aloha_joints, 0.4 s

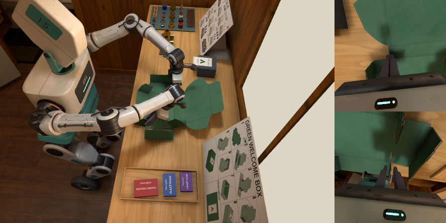R joints 107 6 -112 53 -46 108 40, 454 -80 59, -50 -4 -86, 8 -100 0, 22. L joints 114 18 -118 66 -66 82 48, 583 154 51, 7 7 -100, 12 -99 -6, 2. Torso joints 246. Base. Camera 595 -702 1029, -4 58 -81, 99 11 2
[1.997, 0.307, -2.055, 1.150, -1.151, 1.439, 0.839, 0.02, 1.865, 0.112, -1.960, 0.929, -0.797, 1.892, 0.700, 0.17, 0.246, 0.000, 0.000, 0.000]

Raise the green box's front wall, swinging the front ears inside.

[1.996, 0.311, -2.059, 1.163, -1.160, 1.426, 0.845, 0.00, 2.099, 0.288, -1.943, 1.362, -0.829, 1.668, 0.881, 0.11, 0.245, 0.000, 0.000, 0.000]
